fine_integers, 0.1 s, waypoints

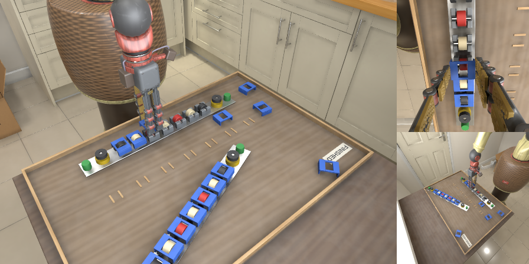R 436 -240 73, -1 1 -100, 97 -23 -1, 44. Base. Camera 940 -641 599, -48 57 -67, 78 63 -2
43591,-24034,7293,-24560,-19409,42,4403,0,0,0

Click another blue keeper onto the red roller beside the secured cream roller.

43597,-24062,7292,-24557,-19408,36,3490,53,0,0
